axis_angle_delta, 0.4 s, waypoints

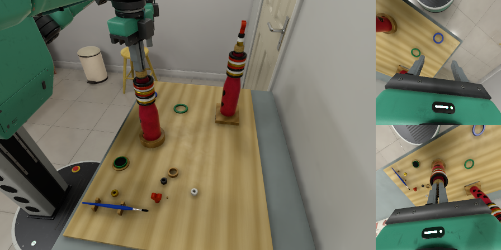R 497 14 293, 0 1 -100, 31 95 1, 5. L 456 283 261, -1 0 -100, -31 95 0, 70. Base. Camera 659 -464 542, -5 73 -69, 100 8 1

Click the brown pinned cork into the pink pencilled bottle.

right position: 0.1 0.0 -0.3; rotation: -0.42 -0.91 -0.05 0.5; gripper: 2.8
left position: 0.0 0.0 -0.1
base: 0.0 0.0 0.0
